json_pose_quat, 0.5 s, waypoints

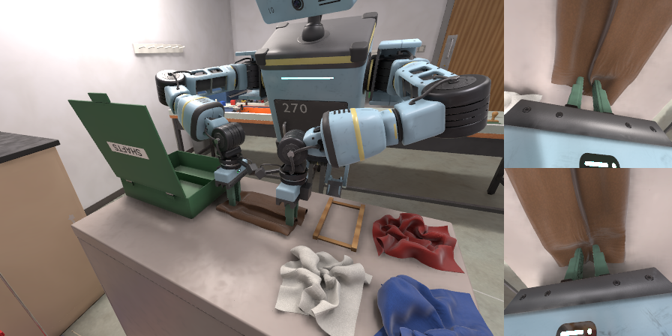R 444 -128 14, -1 0 -100, 100 0 -1, 19. L 457 64 14, 0 0 -100, -100 1 0, 19. Base. Camera 946 226 420, -78 -44 -44, -47 88 -5
{"right": {"position": [0.444, -0.128, 0.014], "rotation": [0.002, -0.709, -0.705, 0.001], "gripper": 0.019}, "left": {"position": [0.457, 0.064, 0.014], "rotation": [0.002, 0.704, -0.710, 0.000], "gripper": 0.019}, "base": [0.000, 0.000, 0.000]}

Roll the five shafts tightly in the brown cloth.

{"right": {"position": [0.450, -0.129, 0.012], "rotation": [0.003, -0.709, -0.706, 0.002], "gripper": 0.011}, "left": {"position": [0.463, 0.065, 0.011], "rotation": [0.003, 0.704, -0.711, 0.000], "gripper": 0.010}}
